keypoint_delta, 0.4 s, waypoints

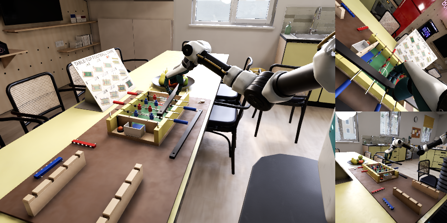R 31 361 926, 2 99 13, -96 -1 28, 15, tips 15 33 124, 24 62 125, 7 62 126, -10 42 56, -22 42 51. Base. Camera 1286, 0 45 90, 100 0 0

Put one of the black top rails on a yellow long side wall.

R503525515489500504517501500t502518494i498491497m499491497r500500500l501500501 B500500500
